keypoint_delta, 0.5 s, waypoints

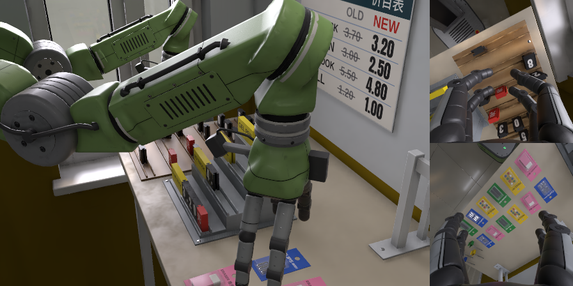R 68 378 455, 0 100 0, 39 0 92, 126, tips 18 -74 147, 18 74 147, -18 74 147, -18 -74 147. L -132 487 1076, -17 99 3, 11 -1 99, 29, tips 19 22 147, 18 -23 146, -18 -22 146, -18 22 146. Base. Camera 1429, -1 46 89, 100 2 0

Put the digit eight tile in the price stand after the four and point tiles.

R500500500m500500500 L468526587477500474512499486t500500500i500500500m500501500r500500500 B500500500
